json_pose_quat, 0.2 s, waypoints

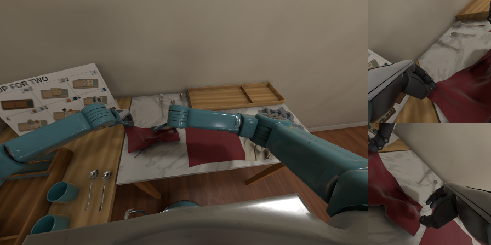R 481 -8 912, 0 0 -100, 100 0 0, 33, tips 15 23 125, 21 71 125, 4 71 125. L 509 208 914, -1 0 -100, -100 0 1, 0, tips 13 -48 120, 21 -50 124, 4 -53 124. Base. Camera 127 -9 1402, 60 -8 -79, -13 -99 0
{"right": {"position": [0.481, -0.008, 0.912], "rotation": [0.001, 0.706, 0.708, -0.001], "gripper": 0.033, "thumb": [0.015, 0.023, 0.125], "index": [0.021, 0.071, 0.125], "middle": [0.004, 0.071, 0.125]}, "left": {"position": [0.509, 0.208, 0.914], "rotation": [0.004, 0.707, -0.707, -0.001], "gripper": 0.000, "thumb": [0.013, -0.048, 0.120], "index": [0.021, -0.050, 0.124], "middle": [0.004, -0.053, 0.124]}, "base": [0.000, 0.000, 0.000]}

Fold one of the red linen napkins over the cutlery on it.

{"right": {"gripper": 0.034, "middle": [0.004, 0.072, 0.125]}, "left": {"position": [0.516, 0.210, 0.911], "rotation": [0.003, 0.707, -0.707, 0.000], "thumb": [0.019, -0.071, 0.108], "index": [0.019, -0.033, 0.115], "middle": [0.005, -0.046, 0.120]}}
